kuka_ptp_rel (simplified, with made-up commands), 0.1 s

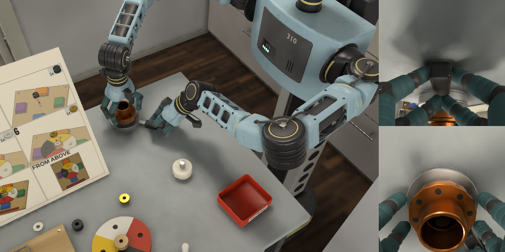R joints 101 37 -112 83 -80 75 31, 541 -198 51, 0 0 -100, -98 -21 0, 76, tips 19 -46 131, 19 46 131, -19 46 131, -19 -46 131. L joints 87 13 -106 102 -130 49 149, 465 -120 26, 41 -46 -79, 74 67 0, 16, tips 19 15 130, 19 -18 131, -19 -5 130, -19 5 130. Torso joints 700. Camera 796 586 945, -35 -54 -77, -85 52 2

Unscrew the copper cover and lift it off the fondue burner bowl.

R: PTP_REL {A1 0.66, A2 -0.27, A3 -0.88, A4 -0.08, A5 0.63, A6 -0.38, A7 11.20}
R: GRIP(75.5)
L: PTP_REL {A1 0.07, A2 0.03, A3 0.04, A4 0.05, A5 0.09, A6 0.03, A7 -0.03}
L: GRIP(1.5)
